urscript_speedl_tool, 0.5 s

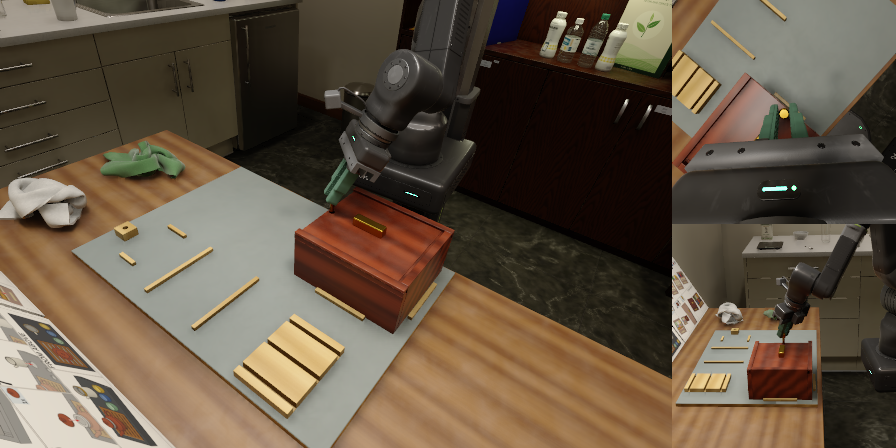R 26 394 594, -44 89 -8, -16 0 99, 15. Base. Camera 539, 5 61 79, 100 -8 0

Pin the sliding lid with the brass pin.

speedl(in_tool([-0.019, 0.001, 0.037, 0.00, 0.00, 0.00]), a=5)
rq_move(254)
set_base([0.000, 0.000, 0.000])
